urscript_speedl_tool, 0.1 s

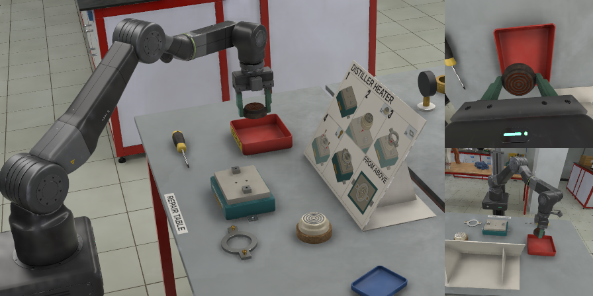R 28 895 1965, 0 100 0, 97 1 22, 71. Base. Camera 1007, -3 46 89, 100 7 0

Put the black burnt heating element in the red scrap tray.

speedl(in_tool([0.049, 0.022, 0.100, 0.00, 0.00, 0.00]), a=5)
rq_move(113)
set_base([0.000, 0.000, 0.00])
